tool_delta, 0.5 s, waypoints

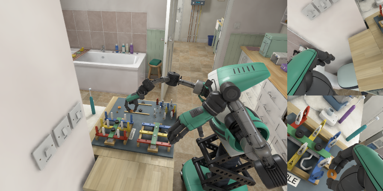R -75 695 923, -1 100 0, -98 -1 20, 16, tips 16 30 124, 24 61 125, 6 60 125, -10 41 57, -22 41 51. L 158 466 465, 0 100 0, 100 0 9, 96, tips 15 12 123, 21 -106 124, 4 -106 125, -13 -107 122, -28 -104 102. Base. Camera 831, 0 53 85, 100 -1 0

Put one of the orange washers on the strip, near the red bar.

R573401500501500500485t501516495i498492497m500491496r500502499l500501500 L500500500 B500500500
